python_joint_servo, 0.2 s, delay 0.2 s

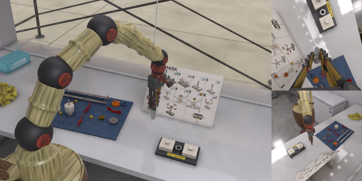R joints 22 29 24 75 1 51 -94, 652 -252 180, 1 1 -100, -94 33 -1, 23. Torso joints 261. Base. Camera -560 -587 1094, 78 29 -55, 37 -93 4
arm.servo_j([0.392, 0.508, 0.426, 1.310, 0.016, 0.884, -1.635])
arm.gripper.move(0.023)
torso.move(0.261)
base.move(0.000, 0.000, 0.000)

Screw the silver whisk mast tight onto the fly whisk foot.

arm.servo_j([0.513, 0.489, 0.438, 1.332, 0.007, 0.871, -2.096])
arm.gripper.move(0.012)
